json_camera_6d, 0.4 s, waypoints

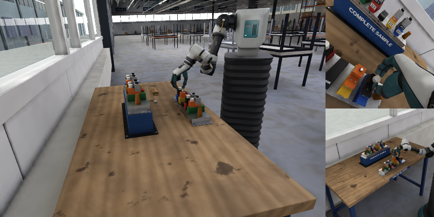R 104 -131 1209, 4 92 40, -97 13 -19, 25, tips 15 27 124, 24 66 125, 6 67 126, -10 41 61, -22 39 55. Base. Camera 1327, -4 -93 -37
{"arm": {"position": [0.104, -0.131, 1.209], "rotation": [0.223, 0.382, -0.897, -0.974, 0.127, -0.189], "gripper": 0.025, "thumb": [0.015, 0.027, 0.124], "index": [0.024, 0.066, 0.125], "middle": [0.006, 0.067, 0.126], "ring": [-0.010, 0.041, 0.061], "little": [-0.022, 0.039, 0.055]}, "base": [0.000, 0.000, 0.000]}

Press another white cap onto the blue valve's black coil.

{"arm": {"position": [0.098, -0.143, 1.204], "rotation": [0.222, 0.360, -0.906, -0.974, 0.116, -0.193], "gripper": 0.025, "thumb": [0.015, 0.026, 0.124], "index": [0.024, 0.066, 0.125], "middle": [0.006, 0.067, 0.126], "ring": [-0.010, 0.042, 0.065], "little": [-0.021, 0.039, 0.059]}, "base": [0.000, 0.000, 0.000]}
